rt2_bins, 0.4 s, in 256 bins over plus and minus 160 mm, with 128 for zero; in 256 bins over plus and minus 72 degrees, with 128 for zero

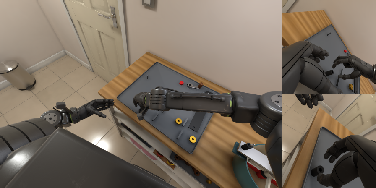R 390 158 62, 0 0 -100, 50 87 0, 32, tips 13 17 104, 20 61 105, 5 62 106, -9 33 56, -18 33 50. L 299 265 126, 29 -96 -3, -89 -29 36, 81, tips 13 10 103, 18 -89 104, 3 -90 105, -11 -90 102, -24 -88 86. Base. Camera 119 32 586, 54 24 -81, 41 -91 0

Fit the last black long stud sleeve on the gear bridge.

0 128 128 126 128 128 128 155 128 128 128 128 128 128 128 128 128 128 128 128 128 128 128 128 128 128 128 128 128 0 128 128 128 128 128 128 128 128 128 128 128 128 128 128 128 128 128 128
